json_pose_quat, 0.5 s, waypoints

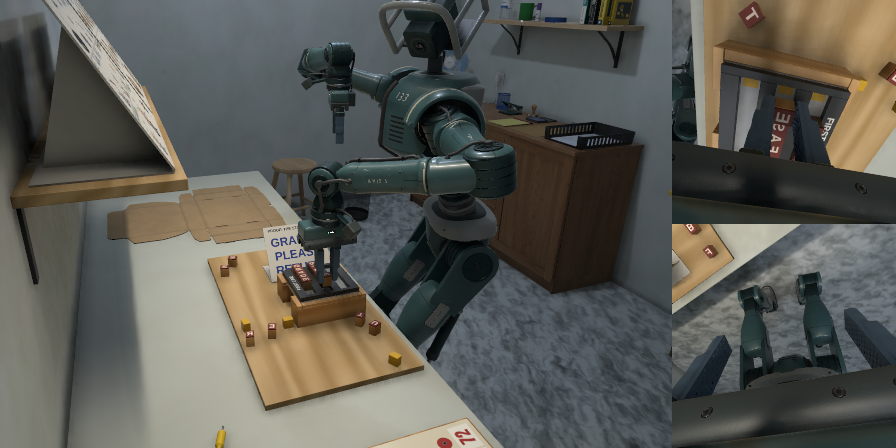R 272 -50 290, 0 0 -100, 0 -100 0, 110. L 328 418 103, 0 0 -100, 95 30 0, 19. Base. Camera 386 1398 628, -7 -92 -39, -100 7 1
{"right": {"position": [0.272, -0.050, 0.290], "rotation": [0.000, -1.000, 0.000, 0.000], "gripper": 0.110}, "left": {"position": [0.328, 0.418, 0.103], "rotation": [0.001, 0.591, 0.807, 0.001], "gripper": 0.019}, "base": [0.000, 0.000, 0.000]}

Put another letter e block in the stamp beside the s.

{"left": {"position": [0.329, 0.416, 0.097], "rotation": [0.000, 0.591, 0.807, 0.001], "gripper": 0.009}}
